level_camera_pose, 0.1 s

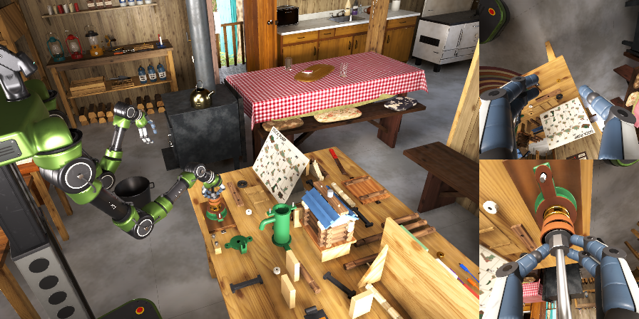R -198 1034 1324, -8 92 37, -99 -2 -16, 25, tips 0 -21 145, 12 25 147, -12 18 146. L -518 816 1562, 24 96 16, 19 -21 96, 62, tips 0 40 145, 12 -39 146, -12 -39 147. Base. Camera 1190, -4 54 84, 100 7 0
R450758581492592537401498484025t500500500i500500500m500500500 L371704641524596516519479596062t500500500i500500500m500500500 B500500500

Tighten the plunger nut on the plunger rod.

R450758581517592535410500543006t500524489i500478493m500485494 L371704641524596516519479596063
